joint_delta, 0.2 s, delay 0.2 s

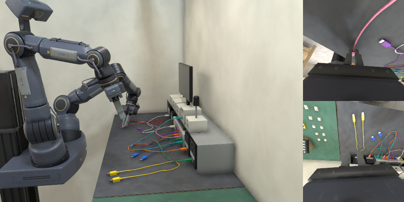R joints -104 17 -122 103 5 64 -34, 397 -307 274, 30 6 -95, -21 98 0, 20. L joints -15 63 -79 92 46 89 164, 378 346 30, -32 -38 -86, 77 -64 0, 9. Torso joints 455. Base. Camera 448 -1214 521, 7 97 -22, 100 -8 -4

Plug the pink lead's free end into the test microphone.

L369497509484413514444492 B500500500
